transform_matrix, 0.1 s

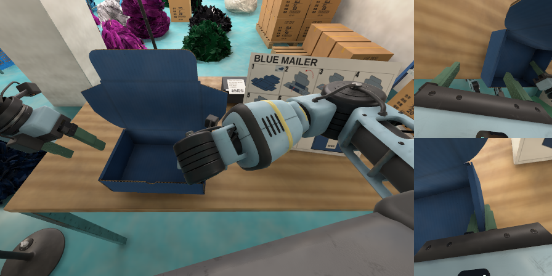R 456 -68 70, 50 -15 -85, -26 -97 1, 9. L 502 229 153, 7 -37 -93, -24 -91 34, 100. Base. Head -13 50. Camera 206 -16 473, 63 -15 -77, -23 -97 0
right matrix: 0.827 -0.262 0.498 0.456 -0.216 -0.965 -0.148 -0.068 0.519 0.015 -0.854 0.070; gripper: 0.009
left matrix: 0.969 -0.237 0.070 0.502 -0.196 -0.909 -0.368 0.229 0.151 0.343 -0.927 0.153; gripper: 0.100
base: 0.000 0.000 0.000
head: -0.228 0.872

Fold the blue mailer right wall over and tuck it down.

right matrix: 0.826 -0.262 0.499 0.456 -0.219 -0.965 -0.145 -0.069 0.520 0.010 -0.854 0.070; gripper: 0.000
left matrix: 0.969 -0.237 0.070 0.503 -0.196 -0.909 -0.367 0.229 0.151 0.342 -0.927 0.153
base: -0.008 -0.033 -0.006
head: -0.231 0.872
